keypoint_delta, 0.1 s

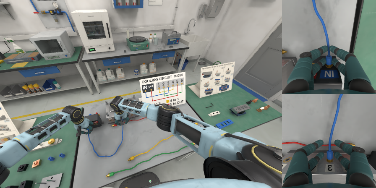R -140 658 355, 0 100 0, -95 0 -30, 26, tips 19 -21 131, 19 21 131, -19 21 131, -19 -21 131. L -378 659 288, 0 100 -1, -97 0 -25, 1, tips 19 8 132, 19 -10 131, -19 -13 131, -19 13 130. Base. Camera 715, 0 71 70, 100 0 0

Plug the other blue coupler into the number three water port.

R499502503496500499504500501t500500500i500500500m500500500r500500500 L501501498504501502495501500t500472481i500539471m500538474r500463475 B500500500
